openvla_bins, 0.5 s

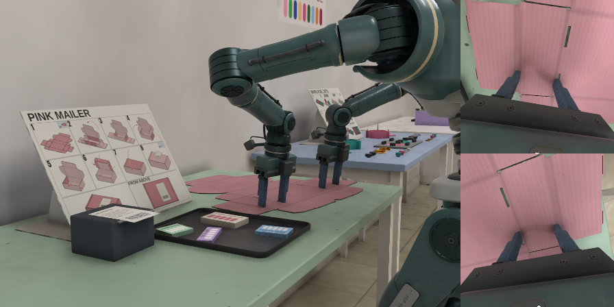R 304 89 1605, -9 97 22, 69 -10 72, 66. L 110 122 1374, -8 97 23, 74 -10 67, 66. Base. Camera 326, -1 -99 -14

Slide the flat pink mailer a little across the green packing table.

156 133 93 128 146 131 152 132 129 121 129 133 128 154 128 128 128
